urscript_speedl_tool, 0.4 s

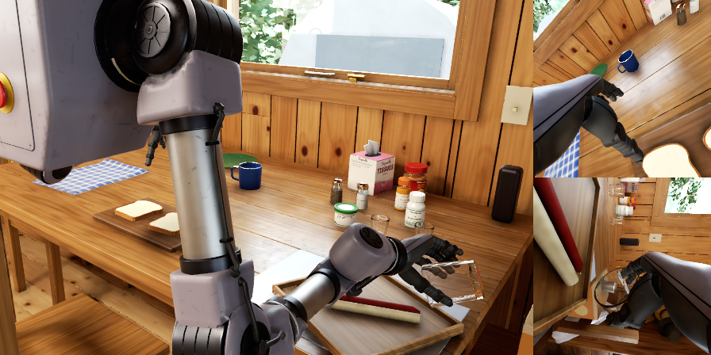R 340 450 787, 82 56 -14, 28 -17 94, 70, tips 15 6 124, 25 94 127, 5 90 125, -15 89 121, -37 89 109. L -300 388 1392, 0 100 0, -58 0 -82, 96, tips 15 12 123, 26 -105 124, 5 -106 125, -16 -106 122, -40 -102 103. Base. Camera 548, 1 30 95, 100 -2 0

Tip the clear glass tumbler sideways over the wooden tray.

speedl(in_tool([-0.019, 0.002, 0.003, 0.00, 0.00, 0.00]), a=5) # right
rq_move(106) # right
set_thumb([0.000, 0.000, 0.000]) # right
set_index([0.002, 0.002, 0.002]) # right
set_middle([0.000, 0.000, 0.000]) # right
set_ring([0.000, 0.000, 0.000]) # right
set_little([0.000, 0.000, 0.000]) # right
speedl(in_tool([0.000, 0.000, 0.000, 0.00, 0.00, 0.00]), a=5) # left
rq_move(0) # left
set_thumb([0.000, 0.000, 0.000]) # left
set_index([0.000, 0.000, 0.000]) # left
set_middle([0.000, 0.000, 0.000]) # left
set_ring([0.000, 0.000, 0.000]) # left
set_little([0.000, 0.000, 0.000]) # left
set_base([0.000, 0.000, 0.000])
